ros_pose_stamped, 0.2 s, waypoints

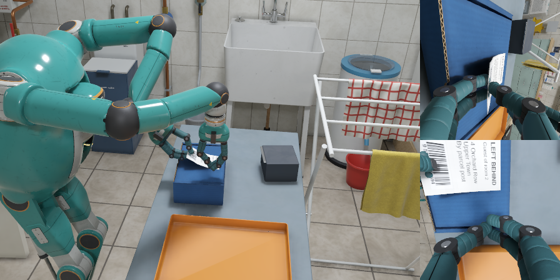R 555 -88 132, -2 1 -100, 100 4 -2, 0, tips 0 -6 145, 12 3 146, -12 3 146. L 470 -5 118, 79 2 -62, 62 3 79, 0, tips 0 5 145, 12 -8 146, -12 -8 146. Base. Camera 652 -1232 902, -8 86 -51, 99 10 2
right_pose: {position: {x: 0.5547, y: -0.0878, z: 0.1325}, orientation: {x: -0.693, y: -0.721, z: 0.005, w: 0.010}}
right_gripper: {position: 0.0000}
right_thumb: {thumb_x: 0.0000, thumb_y: -0.0060, thumb_z: 0.1448}
right_index: {index_x: 0.0115, index_y: 0.0032, index_z: 0.1461}
right_middle: {middle_x: -0.0115, middle_y: 0.0033, middle_z: 0.1461}
left_pose: {position: {x: 0.4698, y: -0.0052, z: 0.1178}, orientation: {x: 0.623, y: 0.648, z: 0.313, w: 0.307}}
left_gripper: {position: 0.0000}
left_thumb: {thumb_x: 0.0000, thumb_y: 0.0053, thumb_z: 0.1446}
left_index: {index_x: 0.0115, index_y: -0.0078, index_z: 0.1458}
left_middle: {middle_x: -0.0115, middle_y: -0.0080, middle_z: 0.1457}
base: {forward: 0.0000, left: 0.0000, turn_left: 0.000}

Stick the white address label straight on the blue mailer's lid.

right_pose: {position: {x: 0.5537, y: -0.0583, z: 0.1315}, orientation: {x: -0.695, y: -0.719, z: 0.004, w: 0.010}}
right_thumb: {thumb_x: 0.0000, thumb_y: -0.0049, thumb_z: 0.1442}
right_index: {index_x: 0.0115, index_y: 0.0023, index_z: 0.1457}
right_middle: {middle_x: -0.0115, middle_y: 0.0023, middle_z: 0.1456}
left_pose: {position: {x: 0.4701, y: -0.0053, z: 0.1189}, orientation: {x: 0.623, y: 0.648, z: 0.313, w: 0.307}}
left_thumb: {thumb_x: 0.0000, thumb_y: -0.0019, thumb_z: 0.1415}
left_index: {index_x: 0.0115, index_y: -0.0021, index_z: 0.1441}
left_middle: {middle_x: -0.0115, middle_y: -0.0030, middle_z: 0.1441}
base: {forward: -0.0006, left: 0.0000, turn_left: 0.000}
